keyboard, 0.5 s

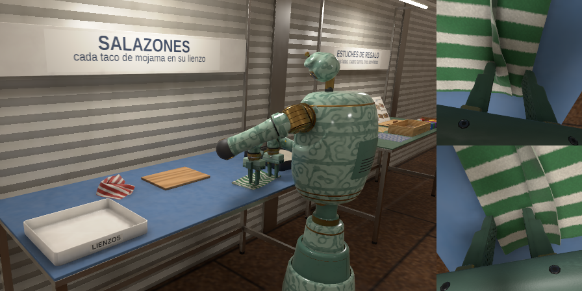R 313 621 1886, 5 100 -4, -70 6 71, 32. L 195 616 1753, 3 100 -3, 70 -5 -71, 32. Base. Camera 643, 1 24 97, 100 -2 0

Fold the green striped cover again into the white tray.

L> d10 s10 i1 j1
